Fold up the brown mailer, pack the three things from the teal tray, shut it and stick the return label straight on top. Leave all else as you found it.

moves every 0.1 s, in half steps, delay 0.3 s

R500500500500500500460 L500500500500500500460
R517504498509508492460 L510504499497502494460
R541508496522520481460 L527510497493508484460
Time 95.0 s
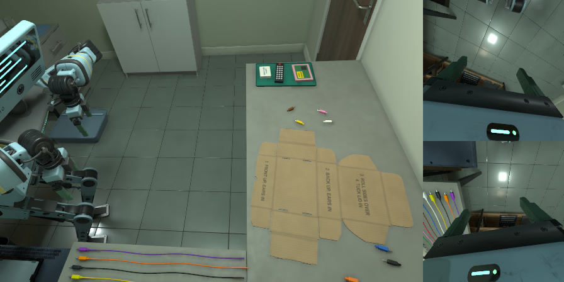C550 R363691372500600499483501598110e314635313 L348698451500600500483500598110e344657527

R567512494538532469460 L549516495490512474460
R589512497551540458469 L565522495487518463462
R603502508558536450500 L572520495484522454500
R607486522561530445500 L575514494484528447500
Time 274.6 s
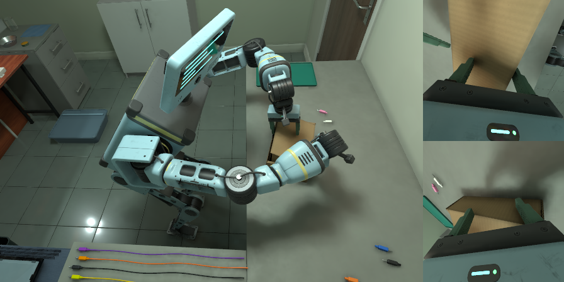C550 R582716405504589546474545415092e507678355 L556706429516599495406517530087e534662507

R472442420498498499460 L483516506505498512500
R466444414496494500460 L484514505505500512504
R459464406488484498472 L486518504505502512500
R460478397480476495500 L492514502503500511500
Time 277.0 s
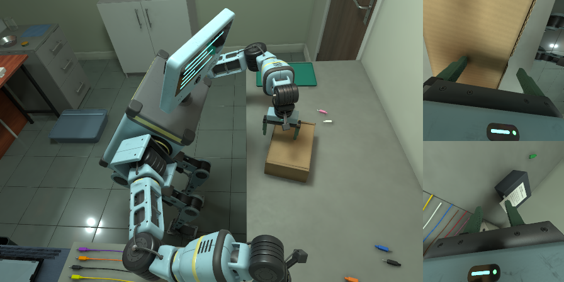C550 R528694267527588461577456453050e443673303 L551711431500600500405500530110e535666506

R491498472491490500500
hold
hold
hold
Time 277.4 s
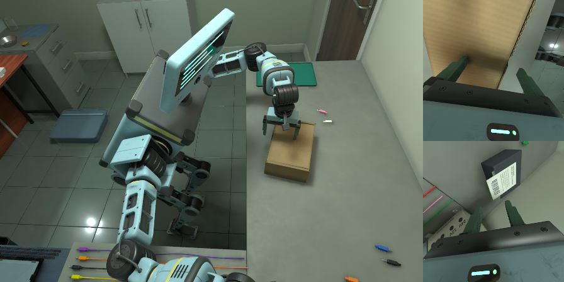C550 R521693248539580454582447477050e433677302 L551711431500600500405500530110e535666506

R501502498
R503504499499500497500 L500504500501500503460
R508522498495500484500 L502488501500500504460
R515540494492500470500 L506468506498500503460
R517550494491500463500 L525448516488500505460
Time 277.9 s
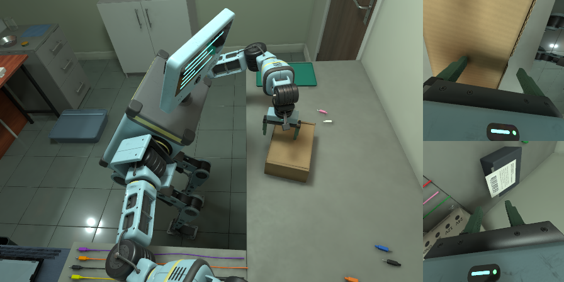C550 R520693247539580454582447479050e433677302 L551711431500600500405500530110e535666506

R519550495492500461500 L546440528480500507460
R525544493494498469500 L557440537475500507472
R528536491496498479500 L557444537474500506500e495492545
R526526487497500489500 L546454528478500506500
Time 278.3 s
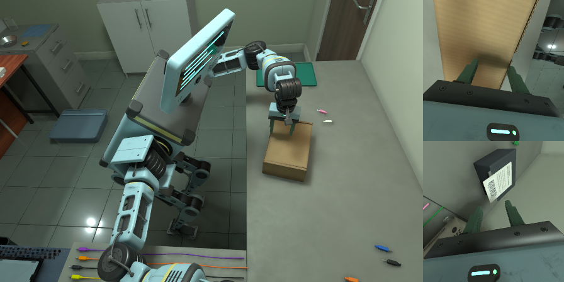C550 R523700246553568450571432482050e425682301 L553705432498600496405499530058e535664508

R523516488 L533468519485500503500
R521512487 L517484510
R519510490
R511506493
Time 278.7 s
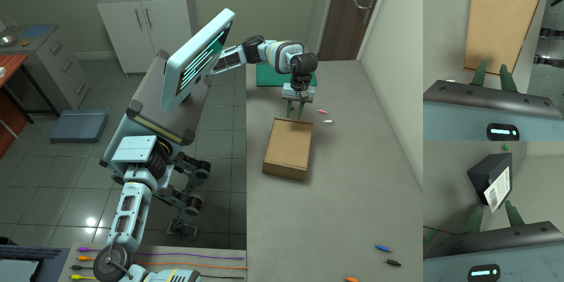C550 R528708244564556448558420485050e422684302 L565693440493597479405499530030e534663516

hold
hold
hold
hold
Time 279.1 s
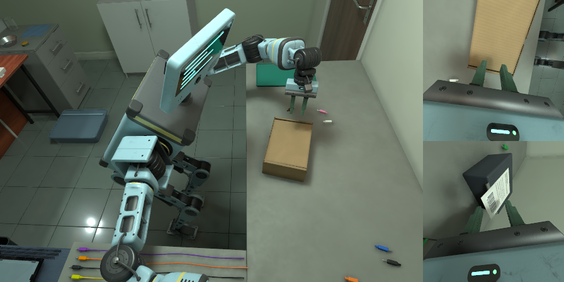C550 R532710242564556448558420485050e426684301 L567691441492597475405500530030e534663517

R500504500501498498480
R500508500501498498460
R500506500500498500460
hold
hold
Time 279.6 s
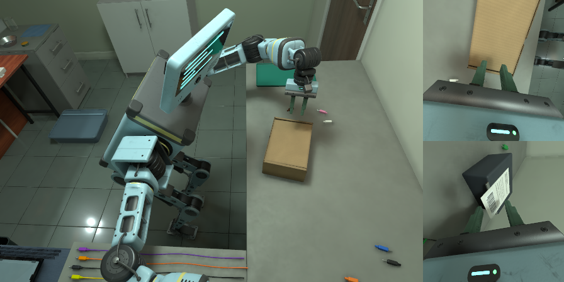C550 R532711242564556448558420486041e426684301 L567691441493597476405500530030e534663517

hold
L501500498
hold
hold
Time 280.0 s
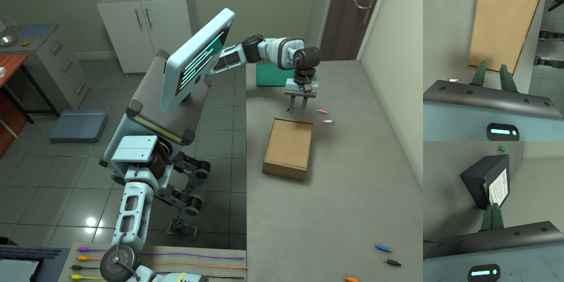C550 R532709241566554448557419487000e426684301 L567691441493597475405500530030e534663517

R497500501
R495482502
R492460502502500505500
R491448504502500508500
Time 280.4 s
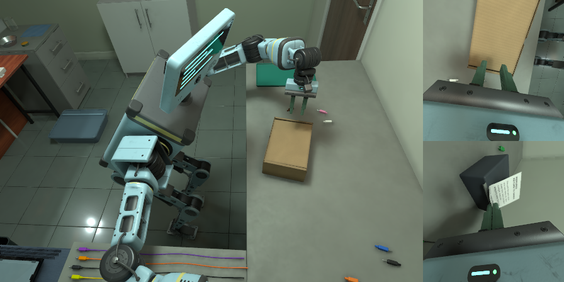C550 R532709241566554448556418487000e426684301 L567691441493597476405500530030e534663517

R481440505504500518500
R470436508506500526500
R464430514506500531500
R466432527507498532500
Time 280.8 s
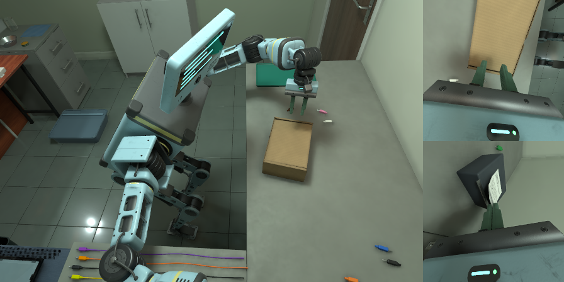C550 R531702242564557448559421486000e426683301 L567691441493597476405500530030e534663517

R480444555506496531500
R497462586504494525500
R513480606503492520500
R522492616501492514500
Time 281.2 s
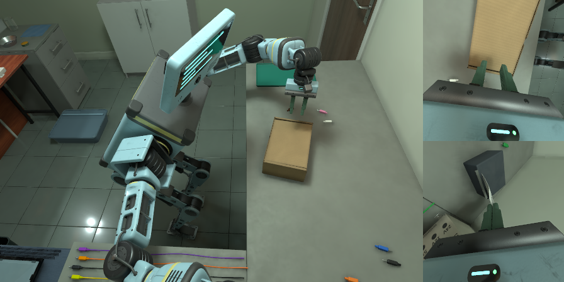C550 R524688245550572452575436482000e432678302 L567691441493597476405500530030e534663517

R527498619500492512500e520484505
R529498620501490510500
R527498619501490510500
R527500619503490511500
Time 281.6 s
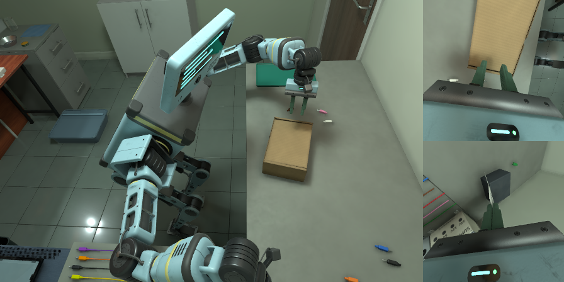C550 R526682267542580457584448486000e437675302 L567691441493597476405500530030e534663517

R528498617503490511500
R528496617501490510500e555474517
R528498617501490510500e559470522
R528498617501488510500e561472525
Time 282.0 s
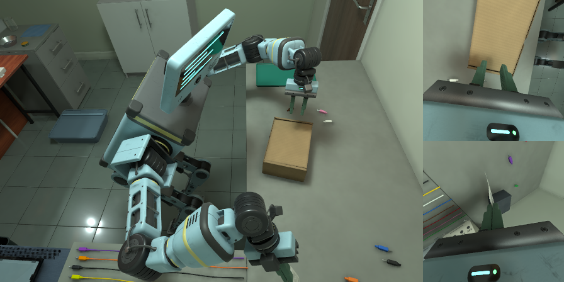C550 R532681293539583460589455491000e444671304 L567691441493597476405500530030e534663517

R527500619503482506500e555480524
R527504619506476501500e545482523
R526506616507468495500
R527508614510460490500
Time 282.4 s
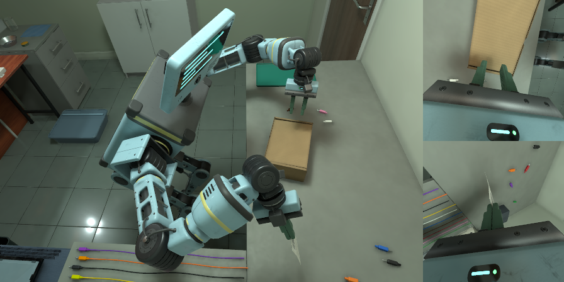C550 R538680318535586464592462498000e456665308 L567691441493597476405500530030e534663517

R528512617512454486500
R527514619513450485500
R526514616513450485500
R526514616513450485500e523514508
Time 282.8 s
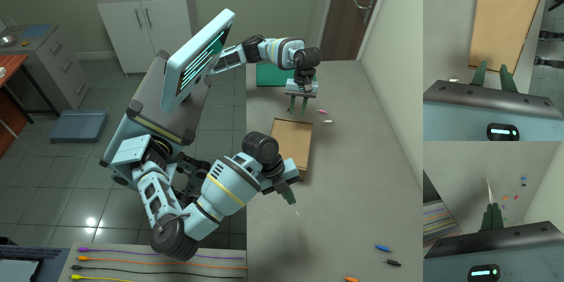C550 R545681344545587477589459518000e464663312 L567691441493597476405500530030e534663517

R528514617513450485500e529512514
R528514617513450482500
R529512615513450482500
R528512617513450485500
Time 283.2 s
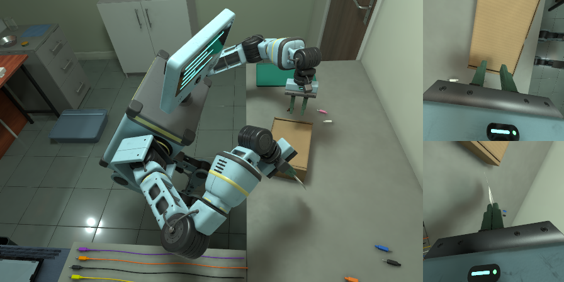C550 R551684369558582504572446543000e470666314 L567691441493597476405500530030e534663517

R527512614513450485500e546530528
R527512607513454485500e546528533
R521508585510464487500e537524528
R515506559508474491500e527518522
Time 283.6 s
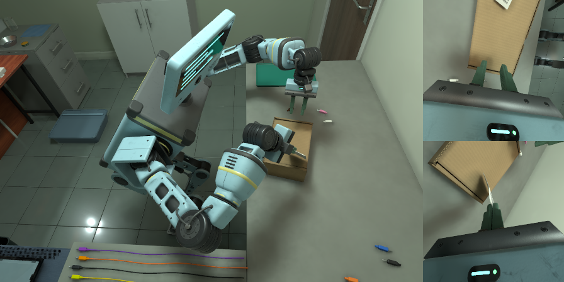C550 R557687395560573534546434560000e479671319 L567691441493597476405500530030e534663517

R508502527505486496500
hold
R500502500501500498500
hold
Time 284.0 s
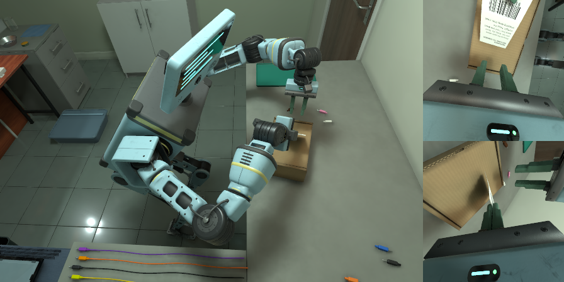C550 R561689414554564554522427565000e487676325 L567691441492597476405500530030e534663517

hold
R496508511499502502500
R492516523
R491522520504502500500
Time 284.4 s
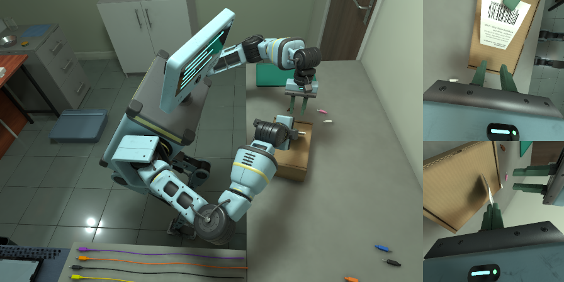C550 R562689415554563556519426564000e487677325 L567691441493597476405500530030e534663517

R492526507511502497500 L499504497
R492528491513500498500 L492524482
R492528482511500497500 L486548467500502500500
R493528480 L485564462500504500500
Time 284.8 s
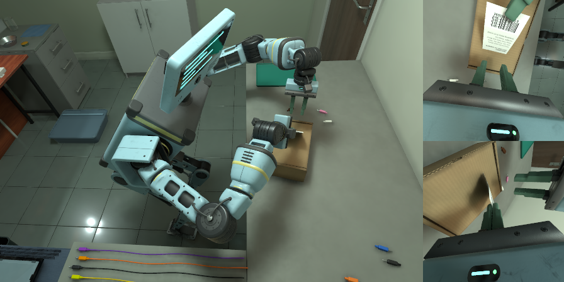C550 R560692418554563556521425563000e488678326 L567691441493597476405500530030e534663517

R495530481 L485568466
R495532484502500501500 L490554481500502500500
R496532486504500500500 L495538493
R497532489506500497500 L499530497
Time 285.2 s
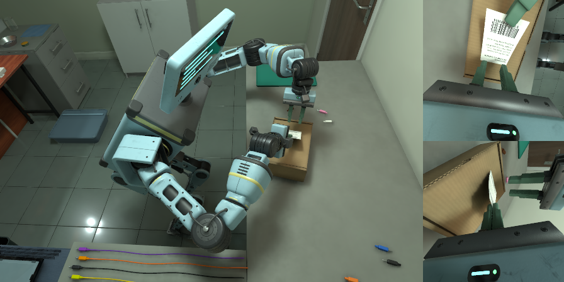C550 R559699415556557560519421558000e484684322 L565700435492597476405500531030e535667515

R497530494506500497500 L500526500
R498520495505500498500 L502516501
hold
hold
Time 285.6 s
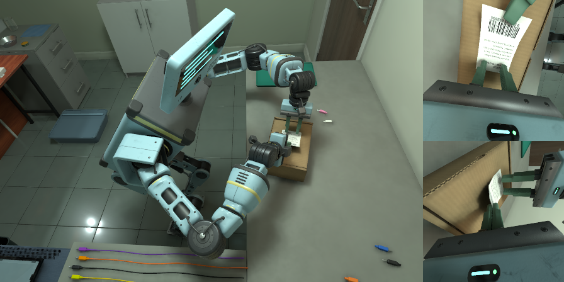C550 R558706412556555562519419555000e480689319 L563710433492597476405500532030e536672514

hold
R499498497499500502513
R498492492
R492488477
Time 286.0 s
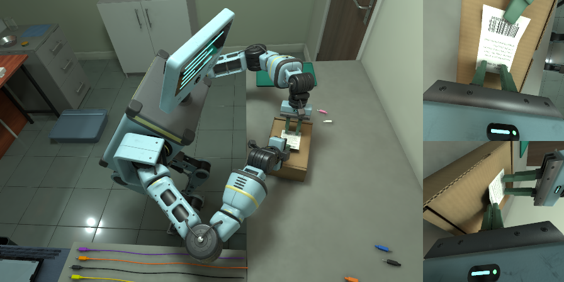C550 R557708412557552563517417553000e479691318 L563710433492597475405501532030e536672515

R487488458
R481492441e451488468
R478500425499498502487
R476510413 L499508502501500503500
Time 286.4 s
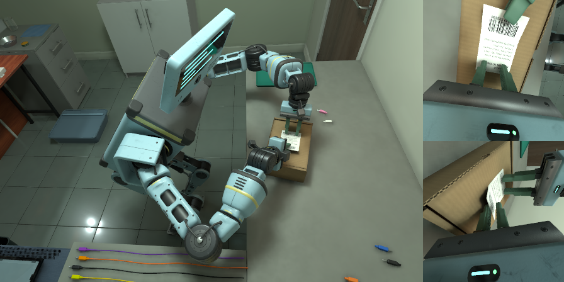C550 R557707410557553563518417553013e477691317 L563710432492597475405501532030e536672515

R477522414497500501500
R487544446494500503500
R501558487488500505500 L500508500
R511546509 L496508486
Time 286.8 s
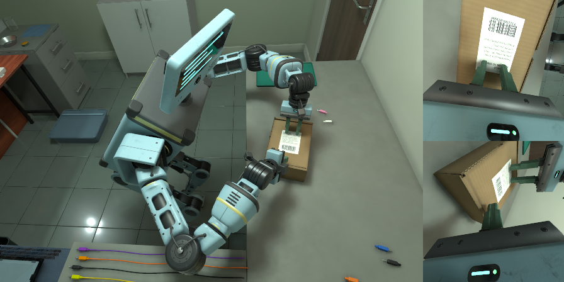C550 R552707394556553563518418554000e464690309 L563710433492597475405501532030e536673515

R514522515 L491506472
L487506463
R503504506 L482508458
L484508459
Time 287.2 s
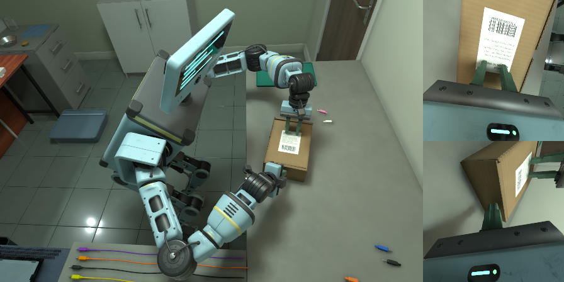C550 R551716388555558560519421559000e461693308 L563710432492597475405501532030e536672514

L483506456
L483506453
L483506453
L482506458
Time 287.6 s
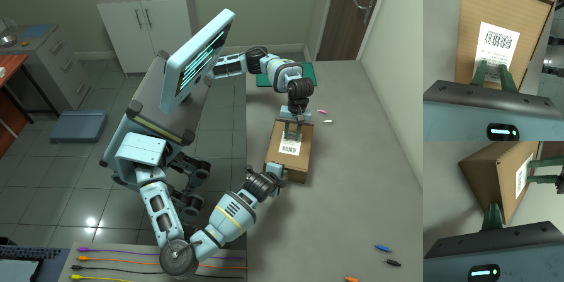C550 R551717389555558560520422559000e461693308 L561710425493597476405501532030e536672508

L482506458
L486506460
L487506463
L489506475
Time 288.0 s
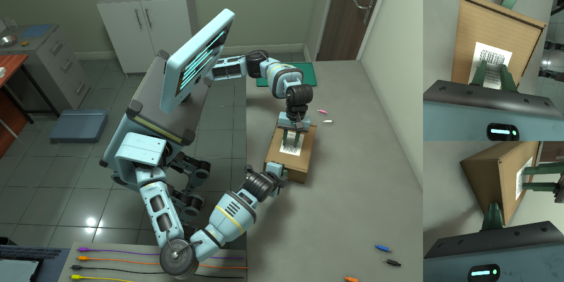C550 R551717389555558560520421559000e462693308 L558711416492597476405500532030e536671500

hold
hold
hold
R499496490 L498492499
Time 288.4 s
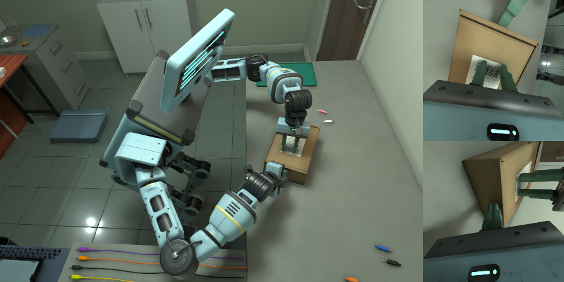C550 R551717389555558560520421559000e462693308 L556711410492597476405500532030e535671495

R494486474500500500540e482486492 L502474505499502502540e497480505
R489468462500500500540 L510450524499500502540
R486454460500500500540 L512432539500500500540
R486434464500500500540 L515424550500500500540
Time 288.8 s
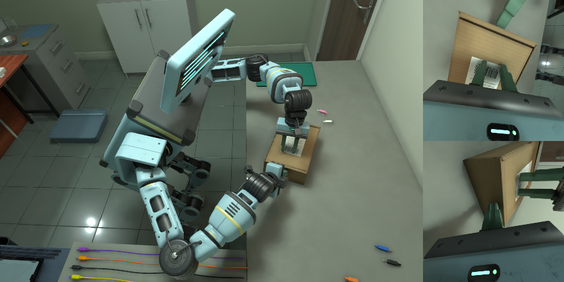C550 R551716387555558560520421559000e461693308 L555710410492597476405500532030e535671494

R488418468500500500538 L518422554500500500527
R490410469 L520422555
R489416471 L519426552
R490432476 L513440542
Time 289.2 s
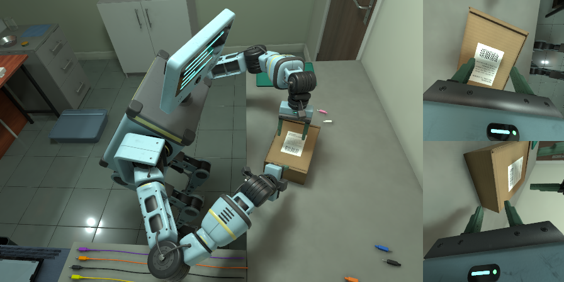C550 R548704379555558560520421559054e455689306 L558695419492597476405500532085e534664499

R495452484e502480501 L509458528
R499476493e502486501 L506478515
R499494497
hold
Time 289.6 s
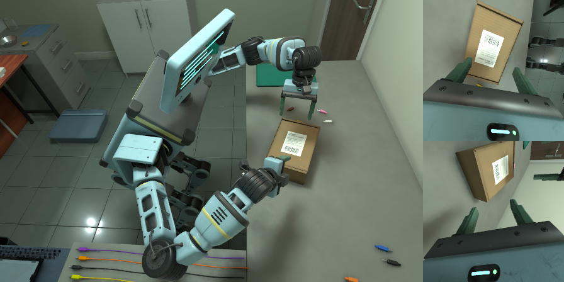C550 R546688374555558560520421558070e454684305 L562681429492597476405500532090e532657504

hold
hold
hold
L500502500
R502500501
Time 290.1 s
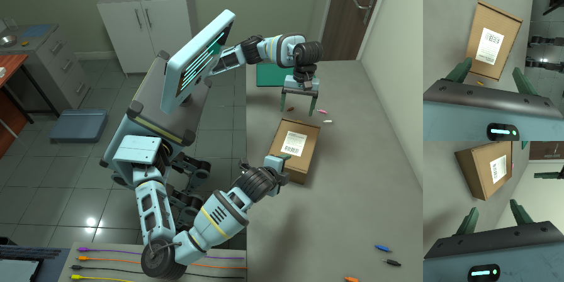C550 R546686373555558560520421558070e454682305 L562679430492597476405500532090e532656505

L501502498
hold
hold
R500500500498500499500
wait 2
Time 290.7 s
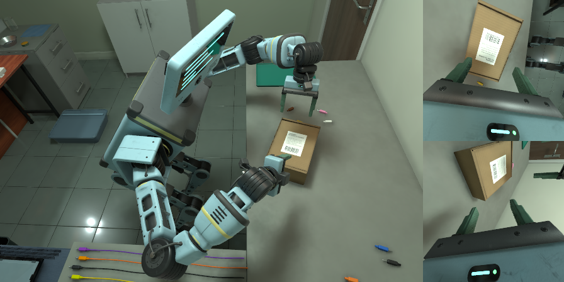C550 R546686373555558560520421558070e454682305 L562679429492597476405500532090e532656504

hold
hold
hold
hold
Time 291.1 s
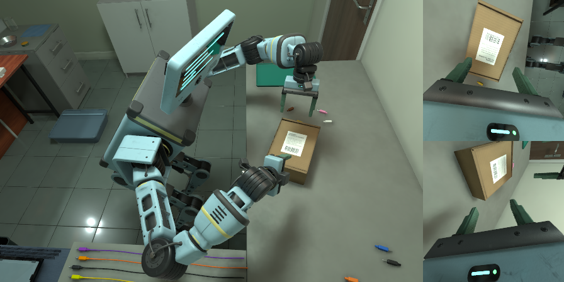C550 R546686373555558559519422559070e454682305 L562679429492597476405500532090e532656504

hold
hold
hold
hold
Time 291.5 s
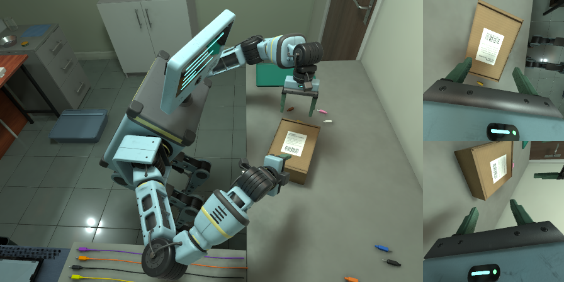C550 R546686373555558560519422559070e454682305 L562679429492597476405500532090e532656504

hold
hold
hold
hold
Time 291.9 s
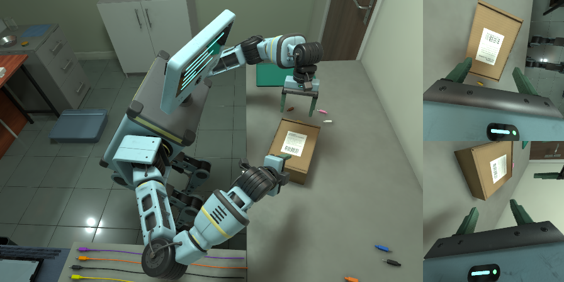C550 R546686373555558560519422559070e454682305 L562679429492597476405500532090e532656504

done
